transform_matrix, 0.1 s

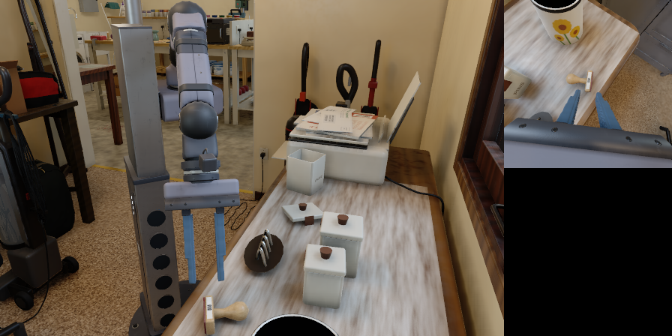R -103 -642 797, -12 -41 -90, -96 29 0, 38. Camera -254 -1158 1232, 39 83 -40, 91 -42 0
matrix: -0.265 -0.956 -0.123 -0.103 -0.865 0.292 -0.408 -0.642 0.426 -0.002 -0.905 0.797; gripper: 0.038

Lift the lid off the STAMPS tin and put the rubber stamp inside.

matrix: -0.263 -0.957 -0.124 -0.103 -0.865 0.291 -0.408 -0.644 0.426 0.000 -0.905 0.793
